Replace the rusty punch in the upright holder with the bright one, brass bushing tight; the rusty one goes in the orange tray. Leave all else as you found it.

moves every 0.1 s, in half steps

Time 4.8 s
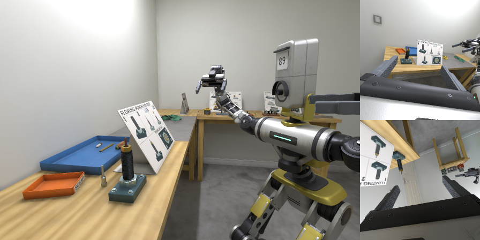C511 R533506453468550419592497462110e574528544 L567507338416507554554496584110e645567303

hold
R500496500 L500496500
R500484500e500484500 L500484500e500484500
R500468500e498470501 L500470500e501468502
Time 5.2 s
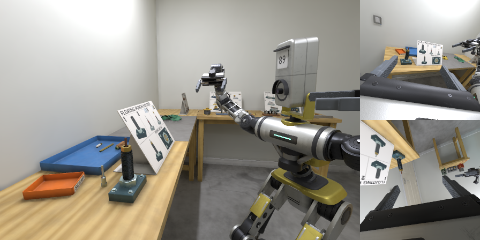C511 R533504453468550419592497462110e574527544 L567505338416507554554496584110e645566303

R500456500e500456500 L500456500e500456500
R500448500e504448499 L500448500e496450498
R500446500e504448499 L500446500e496448498
R500452500e502452499 L500452500e499452498
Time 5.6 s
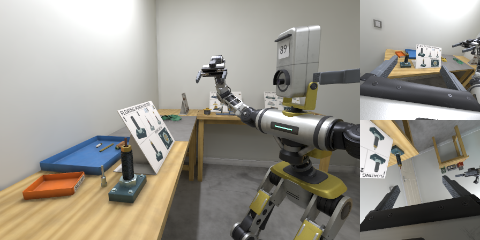C511 R533492453468550419592497462110e575516544 L567493338416507554554496584110e644555303

R500460500e500460500 L500460500e502458499
R500464500e500464500 L500462500e500462500
R500466500e498466501 L500464500e500464500
R500462500e500462500 L500462500e500462500
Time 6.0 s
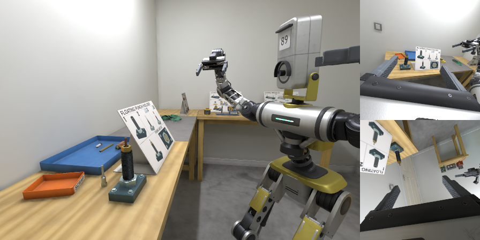C511 R533484453468550419592497462110e575507544 L567485338416507554554496584110e645546303

R500462500e500462500 L500462500e500464500
R500470500e497468503 L500470500e504468502
R500482500e493482504 L500482500e505480503
R500494500
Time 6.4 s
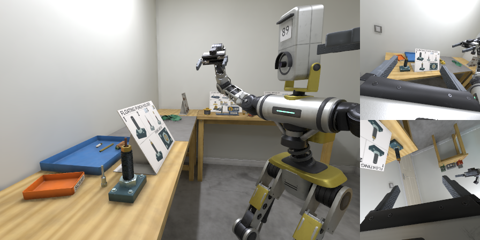C511 R533478453468550419592497462110e574501544 L567479338416507554554496584110e645540303

hold
hold
hold
L500500500
B503500498
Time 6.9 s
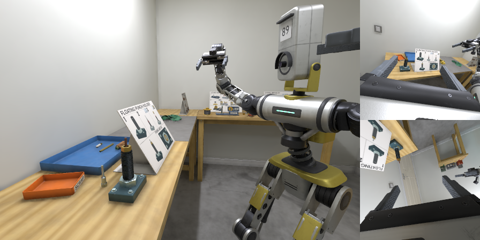C511 R533478453468550419592497462110e574501544 L567479338416507554554496584110e645540303

B511500492
B524500484
B536499477
B547499470
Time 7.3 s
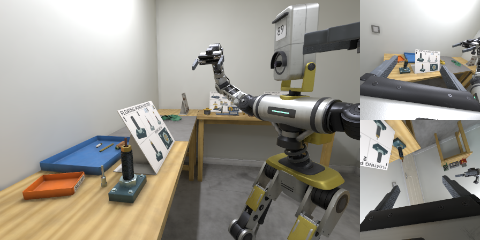C511 R526478453465550421591497458110e570501543 L555479337419507558558496582110e631540299

B555498464
L497500500 B560498460
B563497458
B564497458
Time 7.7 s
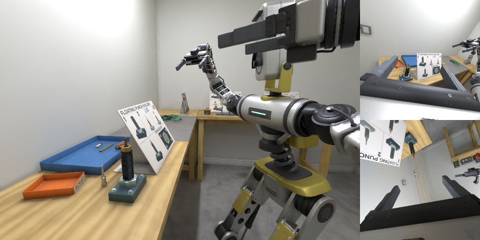C511 R505478456456550425585497447110e560501540 L520479337426507567567496574110e592540291

B562498459
B556498462
B549498467
B540499473
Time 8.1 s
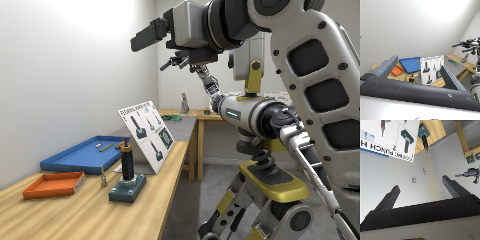C511 R485478461447550431578497438110e550501538 L486480342434507575575496566110e552540287

B530500480
B518500488
hold
hold
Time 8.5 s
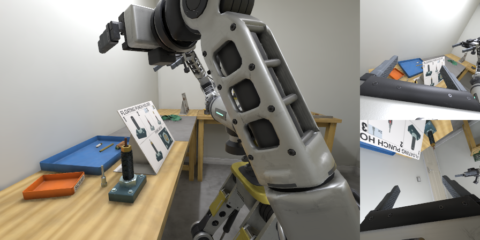C511 R478479464445550433576497435110e546501538 L474480344438507578578496563110e538540287

L504498499
hold
hold
hold
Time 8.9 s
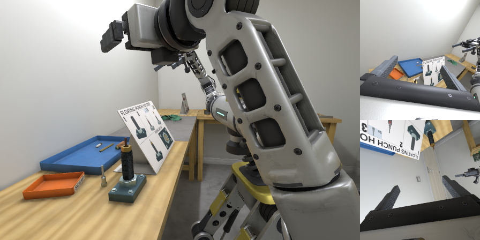C511 R479478464445550433576497435110e546501538 L475479344437507578578496563110e539540287

hold
R490516495490502498492 L500516506498498494490
R479536489478502496474 L501534513492496488472
R468558485466500492500 L500552518486494481500
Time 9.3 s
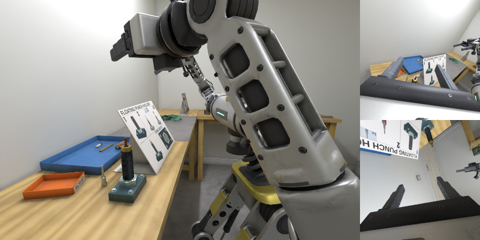C511 R476484462445543429575488435084e543507539 L475484346436514576576494565082e540540286

R460572479458500489481 L500564521483492475484
R458582468457496484500e413660489 L501570523480488475500
R463584461459490480487 L502574520478488474487
R482574455471484473500 L505572517475488474500
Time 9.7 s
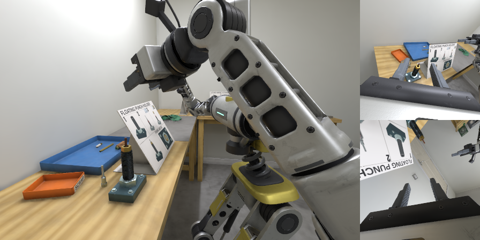C511 R468501455454526415574459447052e526538537 L475500350435537566569490572053e546535284

R500558452487480467500 L503568516475488474490
R515532460501482467500 L504556510477490480500
R520510474506486471500e498438510 L502546506480492483500
R522498483509490474500e477460499 L502542506481492485492
